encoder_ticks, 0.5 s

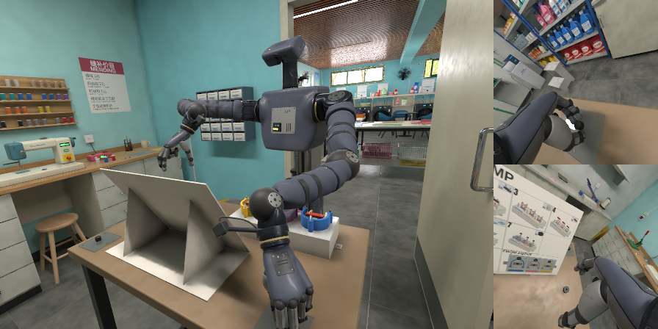R joints 102 50 -101 118 58 -85 91, 537 -217 214, 1 0 -100, 93 -37 1, 88, tips 15 -5 124, 24 98 126, 6 98 125, -10 40 66, -22 39 59. L joints 56 22 -43 47 11 -76 71, 716 360 19, 0 0 -100, -58 -81 1, 18, tips 15 -29 125, 24 -63 125, 6 -61 125, -10 -40 66, -21 -39 60. Torso joints 750. Base. Camera 994 553 415, -72 -65 -25, -65 75 -7
3204,2621,904,3387,2712,1080,3088,88,15,-5,124,24,98,126,6,98,125,-10,40,66,-22,39,59,2690,2295,1562,2580,2178,1186,2852,18,15,-29,125,24,-63,125,6,-61,125,-10,-40,66,-21,-39,60,750,0,0,2048

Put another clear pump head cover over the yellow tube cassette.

3204,2618,904,3384,2712,1080,3088,88,15,-4,124,24,97,126,6,97,125,-10,40,66,-21,39,60,2692,2293,1561,2569,2177,1193,2850,0,16,-44,122,23,-54,124,6,-53,123,-10,-40,63,-21,-39,58,750,0,0,2048
